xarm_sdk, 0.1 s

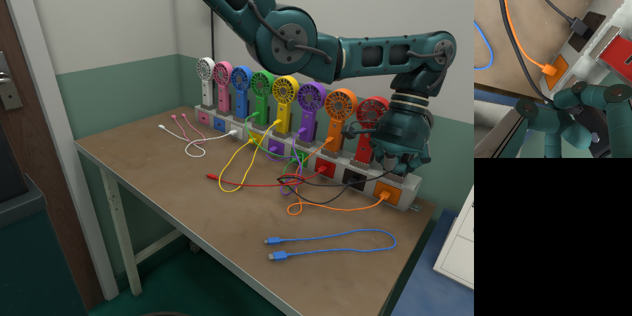R 499 -303 99, 32 0 -95, 95 5 32, 15, tips 0 29 104, 9 5 133, -7 4 133. Base. Camera -111 -419 439, 64 58 -50, 68 -73 1
arm.set_servo_cartesian([498.6, -303.3, 99.4, 161.4, 1.0, 92.5])
arm.set_gripper_position(86)
arm.move_thumb(0.0, 29.1, 104.3)
arm.move_index(8.7, 5.0, 133.3)
arm.move_middle(-7.1, 4.1, 133.1)
base.move(0.0, 0.0, 0.0)

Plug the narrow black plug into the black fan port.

arm.set_servo_cartesian([510.3, -303.3, 100.3, 161.2, 1.1, 92.7])
arm.set_gripper_position(3)
arm.move_thumb(0.0, 29.1, 105.4)
arm.move_index(-0.8, -0.8, 124.6)
arm.move_middle(4.7, -2.8, 123.3)
